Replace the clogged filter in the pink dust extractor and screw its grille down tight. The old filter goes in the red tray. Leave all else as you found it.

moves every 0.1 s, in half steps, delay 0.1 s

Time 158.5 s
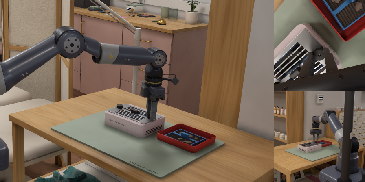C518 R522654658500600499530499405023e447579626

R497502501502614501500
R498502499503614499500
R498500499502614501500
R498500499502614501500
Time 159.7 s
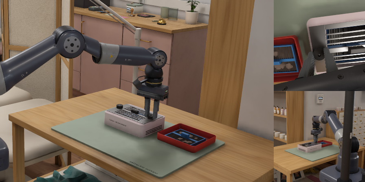C518 R522654658500600500420500560023e446579625

R498500499502524501500
hold
hold
R498500499500454500511
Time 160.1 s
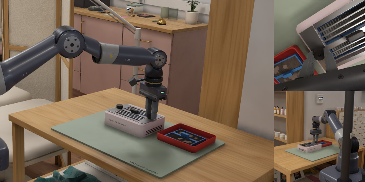C518 R522654658500600500441500581023e446579625

R498500499500406500500
R498498499500388500500
R498496499501388498500
R498498499501388498500
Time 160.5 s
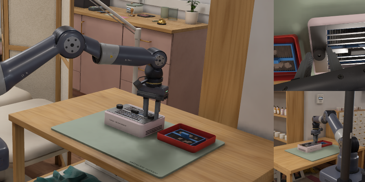C518 R522654658500600499408500538034e447579626

R498498499500388500500
R498498499500386500500
R498498499500386500500
R498498499500388500500
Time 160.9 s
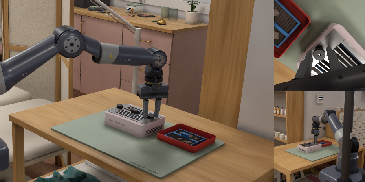C518 R522654658500600500410500457034e446579625

R498498499500388500500
R498498499501388498500
R498498499501388498500
R498498499498386499500
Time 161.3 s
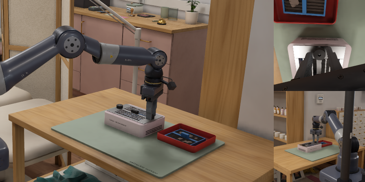C518 R522654659500600500471500404034e446579625

R498498499498388499500
R498498499500386500500
R499498497501386498500
R499498497501386498500
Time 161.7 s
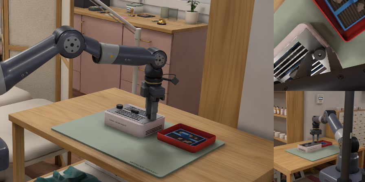C518 R522654659500600500552500414034e447579625

R498498499498386499500
R498498499498388499500
R498498499500390500500
R498498499501388498500
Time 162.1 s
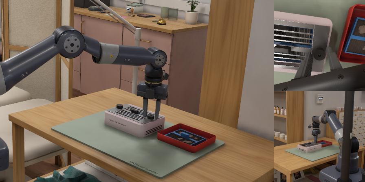C518 R522654658500600499598500481034e446579626

R498498499501386498500
R498498499500386500500
R498498499498388499500
R498500499499388497500
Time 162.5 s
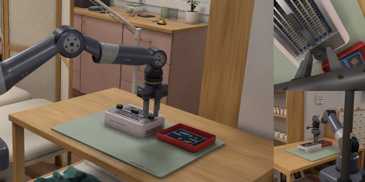C518 R522654658500600500580500561034e446579625

R498498499501396498500
R498498499500434500500
R498498499500474500500
R498498499
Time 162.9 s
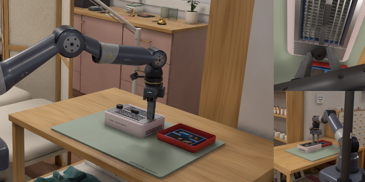C518 R522654658500600500522500597034e446579625

hold
hold
hold
R498498499500500500466
hold
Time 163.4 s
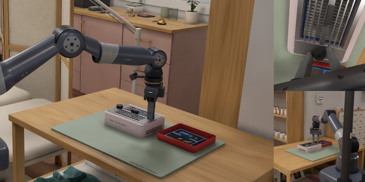C518 R522654658500600500520500598034e446579625

hold
hold
hold
hold
R498498499500526500500
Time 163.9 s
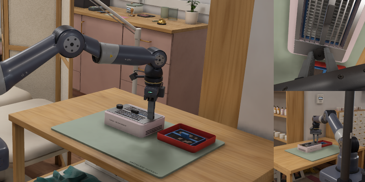C518 R522654658500600500520500598024e446579625

R498498499500570500500
R498498499500602500500
R498498499502612501500
R498498499502614501500
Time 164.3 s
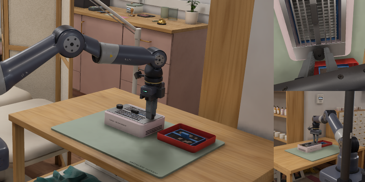C518 R522654658500600500560500580024e446579625

R498498499500612500500
R498500499500612500500
R498500499502612501500
R498500499501614503500
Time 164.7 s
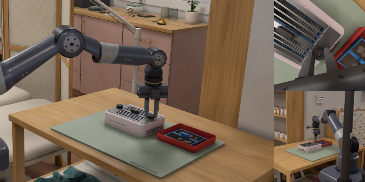C518 R522654659501600500600500509024e446579625

R496500498501612503500
R496500498502612501500
R496500498502614501500
R496500498501612503500
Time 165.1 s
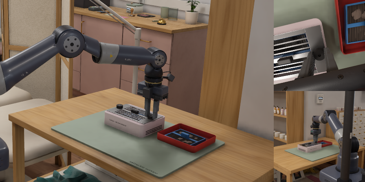C518 R522654658501600500573499432024e446579625

R496500498501614503500
R496500498502614501500
R496500500502612501500
R496500500502612501500
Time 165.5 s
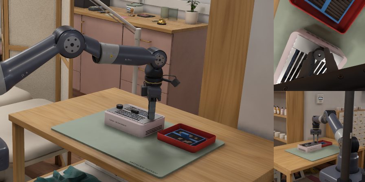C518 R522654658500600499499499400024e446579626

R496500500502612501500
R496500500502612501500
R497500501502612501500
R497500501502614501500
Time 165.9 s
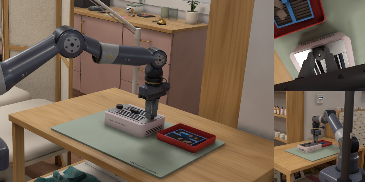C518 R522654658500600499425500434024e446579626

R497500501502614501500
R497500501502612501500
R497500501502612501500
R497500501502614501500
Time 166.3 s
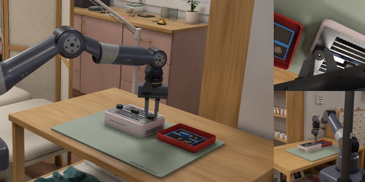C518 R522654658500600499401500511024e447579625

R497500501502612501500
R497500501502588501500
R499500502502544501500
hold
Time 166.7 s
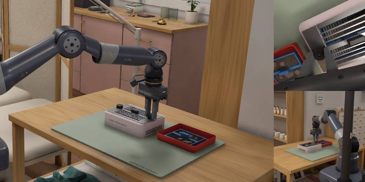C518 R522654658500600499437500578024e446579626

hold
R498498499500500500500
hold
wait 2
R500498500503452499510
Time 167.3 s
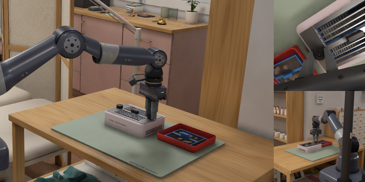C518 R522654658500600499441501581024e447579626

R499500502503406499500
R497500501501388498500
R498498499500388500500
R499496497500386500500
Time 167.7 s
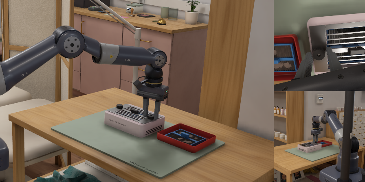C518 R522654659500600500408500539034e446579626

R499498497500388500500
R498500499501388498500
R498500499501388498500
R498498499500388500500
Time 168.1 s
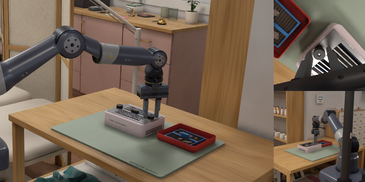C518 R522654659500600500410500457034e447579625

R498496499498388499500
R498498499498388499500
R498498499500388500500
R498500499500388500500
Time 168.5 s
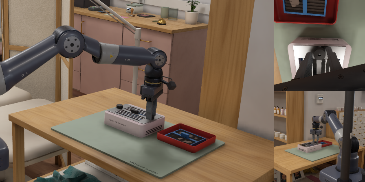C518 R522654659500600499471499404034e446579626

R499500497501388498500
R498498499501388498500
R498498499500386500500
R498498499498386499500
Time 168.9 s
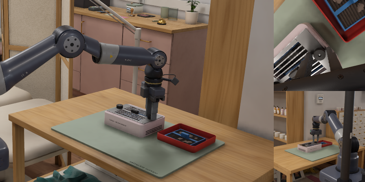C518 R522654658500600500552500414034e446579625

R498498499498388499500
R498498499500388500500
R498498499500388500500
R499498497501388498500
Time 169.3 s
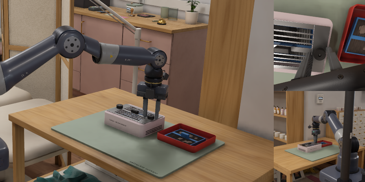C518 R522654659500600500598500481034e447579626

R498498499501388498500
R498498499500386500500
R498498499498386499500
R498500499501388498500
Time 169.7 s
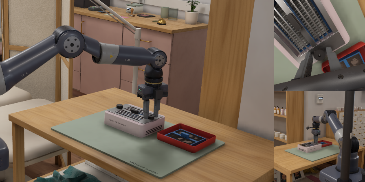C518 R522654659500600500579500561034e447579625

R498498499501396498500
R499498497500434500500
hold
hold
